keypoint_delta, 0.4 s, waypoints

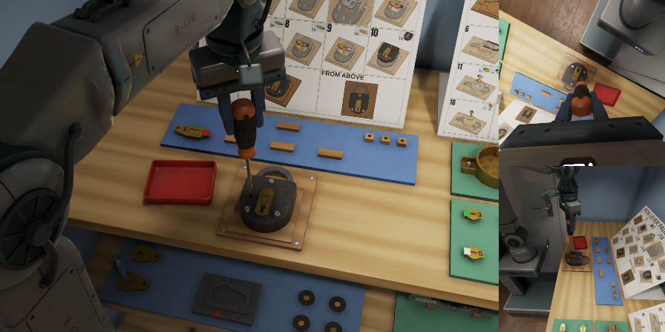R -37 504 526, 1 100 0, -95 1 -31, 31. Camera 1584, -4 75 66, 100 6 0

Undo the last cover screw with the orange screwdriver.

R512500512469501474532500526
